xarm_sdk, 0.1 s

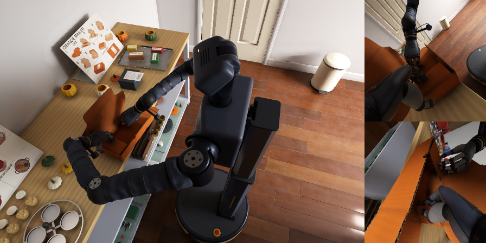R 555 -98 881, 49 -21 -85, 40 92 1, 0, tips 15 42 123, 21 55 127, 4 52 123, -12 48 121, -27 48 109. L 571 96 929, -1 -11 -99, 26 96 -11, 55, tips 15 -12 125, 21 -82 126, 4 -82 125, -12 -82 122, -28 -84 110. Base. Camera -7 539 1951, 20 -55 -81, -95 -30 -3
right.set_servo_cartesian([554.6, -98.0, 881.3, 179.4, 31.9, 155.9])
right.set_gripper_position(0)
right.move_thumb(14.8, 42.0, 123.3)
right.move_index(20.8, 54.6, 126.6)
right.move_middle(3.7, 51.6, 123.4)
right.move_ring(-12.4, 48.2, 120.6)
right.move_little(-27.1, 48.3, 108.8)
left.set_servo_cartesian([570.7, 96.5, 928.7, -173.7, 0.9, 164.8])
left.set_gripper_position(489)
left.move_thumb(14.8, -11.6, 124.6)
left.move_index(21.0, -81.9, 125.6)
left.move_middle(4.2, -81.9, 125.2)
left.move_ring(-12.4, -82.5, 121.6)
left.move_little(-27.8, -84.1, 109.5)
base.move(0.0, 0.0, 0.0)

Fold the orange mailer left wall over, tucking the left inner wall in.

right.set_servo_cartesian([554.5, -98.1, 880.9, 180.2, 30.8, 156.3])
right.move_thumb(20.6, 80.5, 100.5)
right.move_index(18.7, 27.8, 113.3)
right.move_middle(4.6, 43.4, 119.2)
right.move_ring(-11.6, 43.6, 118.8)
right.move_little(-27.0, 48.1, 108.7)
left.set_servo_cartesian([570.3, 87.5, 921.6, -172.2, 0.3, 164.3])
left.move_thumb(14.8, -12.2, 124.6)
left.move_index(21.0, -81.8, 125.7)
left.move_middle(3.8, -81.6, 125.5)
left.move_ring(-12.3, -82.6, 121.7)
left.move_little(-27.0, -84.0, 109.5)
